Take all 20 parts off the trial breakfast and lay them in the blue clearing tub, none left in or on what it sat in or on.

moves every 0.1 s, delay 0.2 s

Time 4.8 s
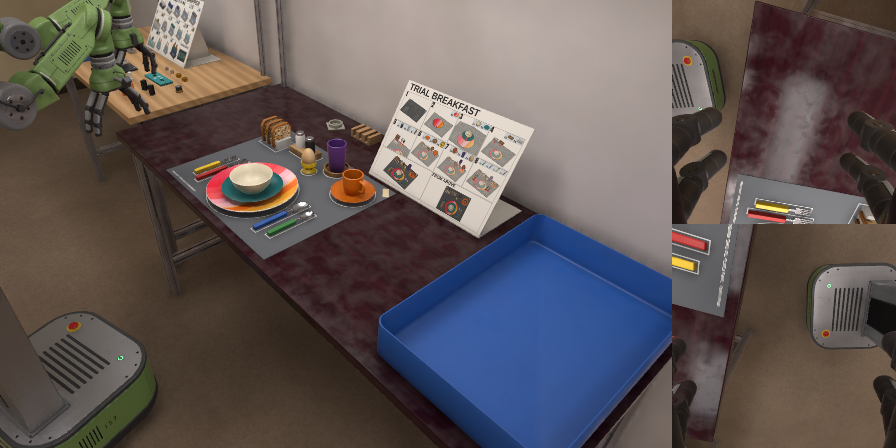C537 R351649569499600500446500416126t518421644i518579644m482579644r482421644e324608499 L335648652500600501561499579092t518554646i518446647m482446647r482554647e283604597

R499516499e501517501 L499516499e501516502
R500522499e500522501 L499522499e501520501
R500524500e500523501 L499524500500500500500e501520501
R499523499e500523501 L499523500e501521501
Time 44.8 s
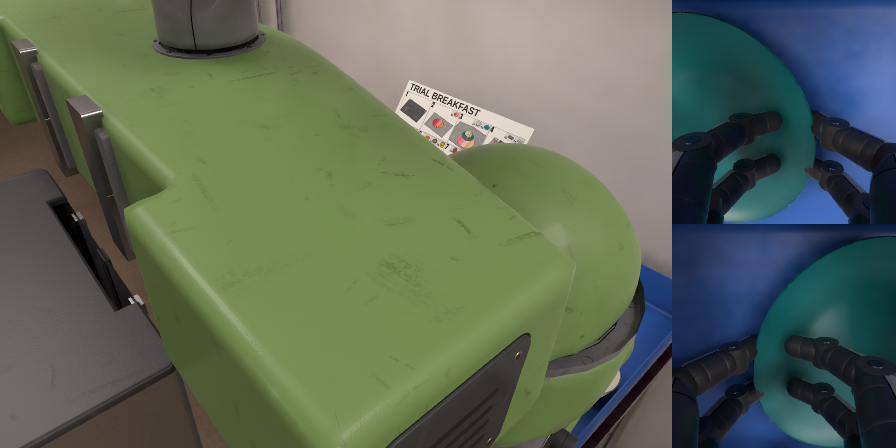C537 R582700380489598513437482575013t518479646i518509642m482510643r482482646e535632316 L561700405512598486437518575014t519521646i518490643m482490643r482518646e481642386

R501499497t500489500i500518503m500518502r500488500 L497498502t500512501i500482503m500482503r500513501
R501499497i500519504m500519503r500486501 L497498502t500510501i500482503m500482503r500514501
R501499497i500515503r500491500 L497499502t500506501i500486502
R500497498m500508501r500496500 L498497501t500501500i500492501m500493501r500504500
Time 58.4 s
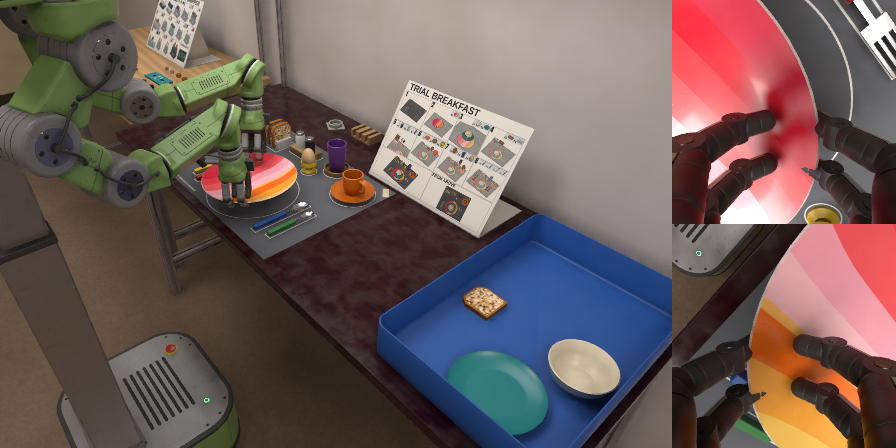C537 R434686531501598518503482598021t519477646i518514644m482513644r482483645e394625454 L436686585500599483504517598021t519523646i518486644m482488643r482518645e370630557

R529471496499486500500e515499520 L502472489499486501500
R538479492499486500500 L513480483500486500500
R545489488499487500500 L522490478501487500500e512496494
R549495486499488500500 L527496476500488501500
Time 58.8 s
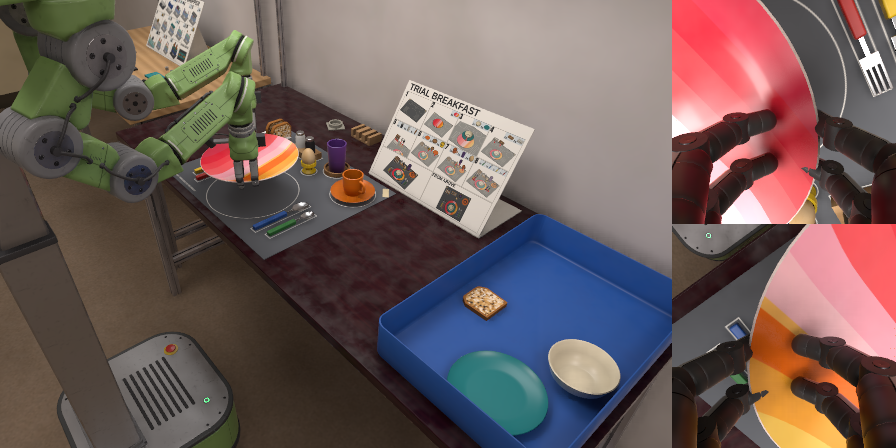C537 R443671531497598518483482597020t519477646i518514644m482513644r482483645e398625460 L434671583503598482483518597020t519523646i518486644m482488644r482518645e368627556

R550498486499488499500 L530498475500488500500
R549498487499488499500 L530498475501488500500
R548498487499489499500 L529497474501489500500
R548498487500489498500 L529497473500489499500
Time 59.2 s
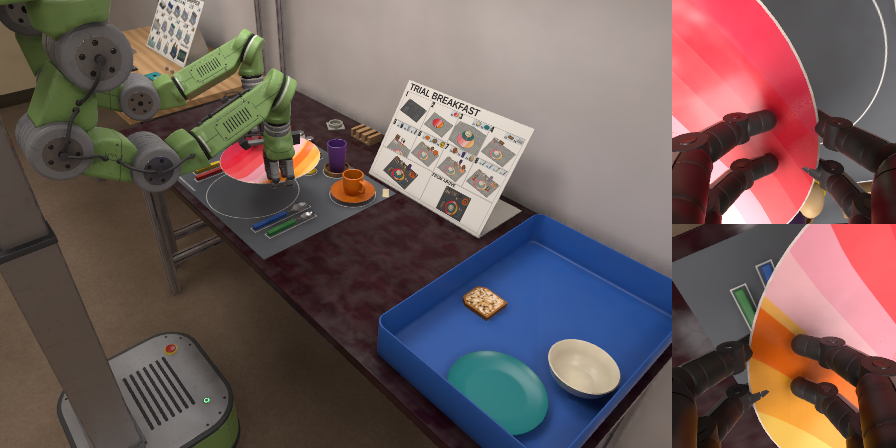C537 R464669524493598517465482592020t519477646i518513644m482512644r482483645e408623468 L445669575506598483465518592021t519523646i518487644m482488644r482518645e373627554

R548498487500488498500 L530498473500488499500
R547497488499489498500 L530498473501488499500
R542497490499490498500 L528498476501490499500
R535498492499491498500 L524498479500491500500
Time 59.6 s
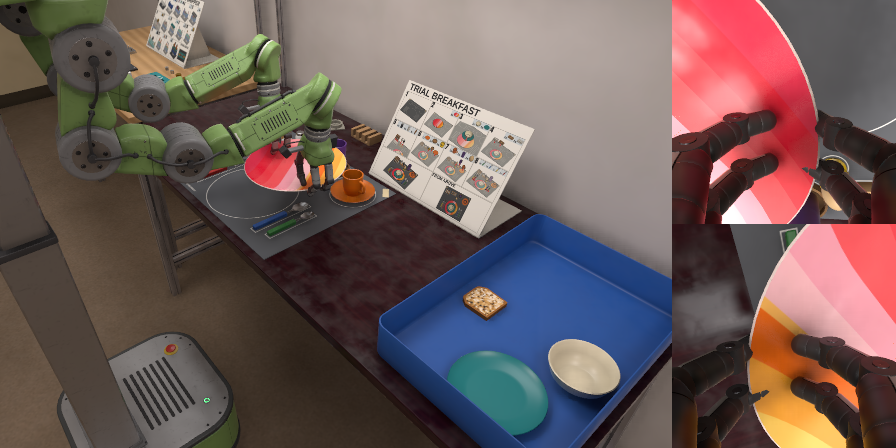C537 R486669518490598516449481584020t519477646i518513644m482512644r482483645e425621474 L458669564509598484449518584020t519523646i518487644m482488644r482518645e381626551

R526498494499494498500 L517497483500493500500t500492498i500506498r500493499
R516497497500496498500 L510497488501496499500
R506497499 L505497493501498499500
hold
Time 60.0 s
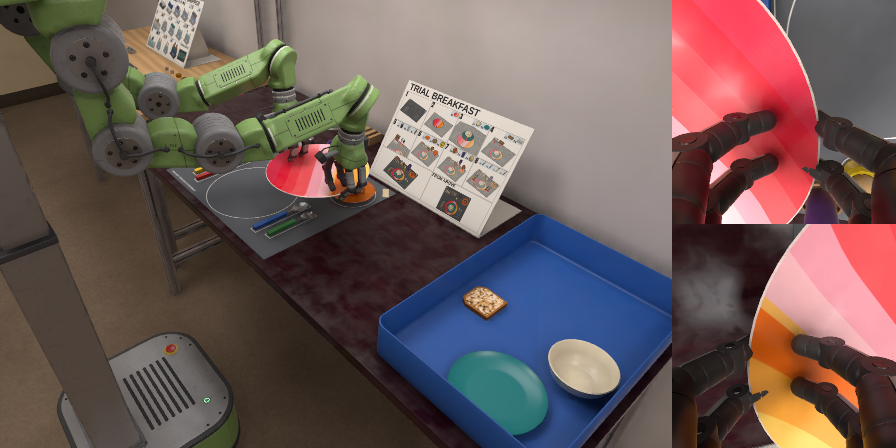C537 R503669514488598514439481577020t519477646i518513644m482513644r482483645e439618476 L469669556510598486438518577021t519523646i518487644m482488644r482518645e388624548

Rt500510497i500494498m500498500
hold
hold
B501497500
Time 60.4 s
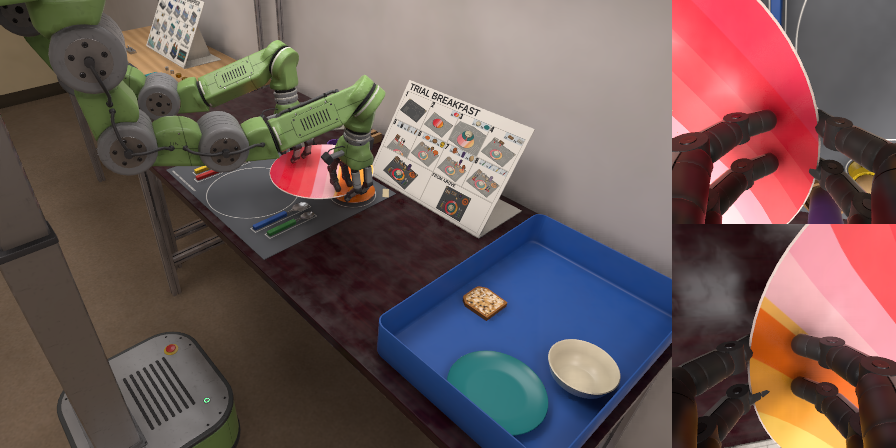C537 R505668513488598514437482576020t519477646i518513644m482513644r482484645e440617476 L470669554511598486437518576021t519524646i518487644m482489644r482519646e389624547

B503492500
B505487500
B506481500
B508476500
